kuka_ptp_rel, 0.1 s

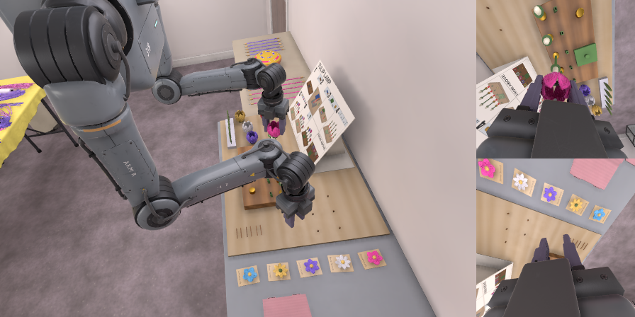R joints -5 5 -21 98 66 -93 15, 360 -221 211, 0 0 -100, -86 -51 0, 29. L joints -7 -6 -6 104 -45 -100 -71, 364 123 253, 0 0 -100, -86 50 0, 48. Torso joints 717. Base. Camera 258 -642 928, -4 69 -72, 99 -8 -13

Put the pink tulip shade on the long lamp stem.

L: GRIP(45.8)
